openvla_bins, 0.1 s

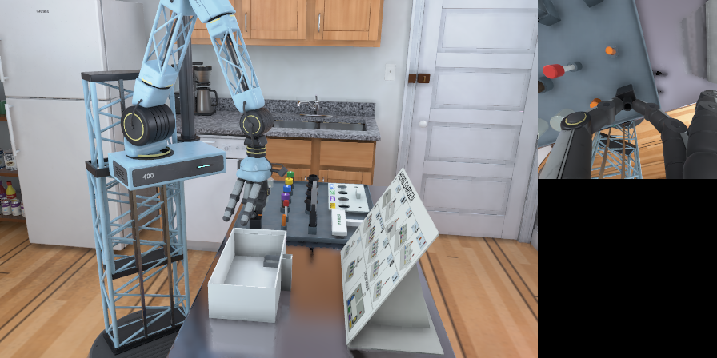R -41 96 1467, -2 95 30, -48 25 -84, 14, tips 0 -20 176, 30 119 162, 0 18 178, -30 119 162. Camera 1538, 1 -95 -31

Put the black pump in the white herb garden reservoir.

128 127 128 128 128 128 0 128 132 126 128 125 131 128 122 125 128 125 131
